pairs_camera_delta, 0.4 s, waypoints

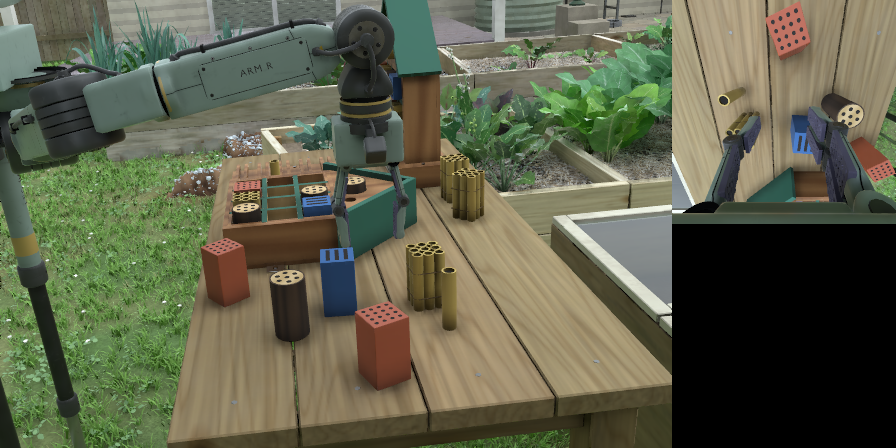R 46 4 924, 6 92 38, -99 9 -6, 60. Base. Camera 505, -7 -93 -37

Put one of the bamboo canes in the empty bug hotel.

position x=+2 y=+14 z=-15 rotation rx=-0.4 ry=+0.1 rz=-0.1
